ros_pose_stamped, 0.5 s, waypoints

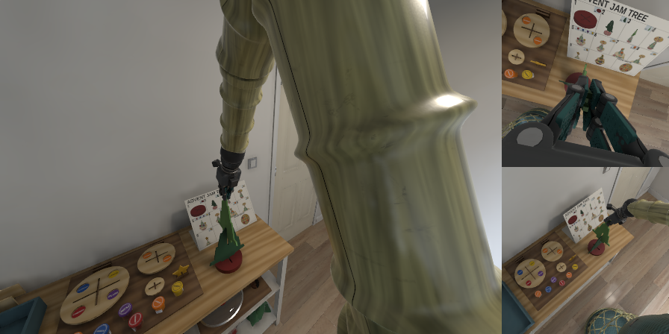R 725 -235 434, 37 5 -93, 14 -99 0, 5. Camera 132 -44 828, 81 -43 -40, -47 -88 0
pose: {position: {x: 0.7248, y: -0.2347, z: 0.4341}, orientation: {x: -0.979, y: -0.071, z: -0.191, w: 0.013}}
gripper: {position: 0.0055}

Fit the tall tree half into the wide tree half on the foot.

pose: {position: {x: 0.7265, y: -0.2349, z: 0.3984}, orientation: {x: -0.979, y: -0.071, z: -0.192, w: 0.014}}
gripper: {position: 0.0000}
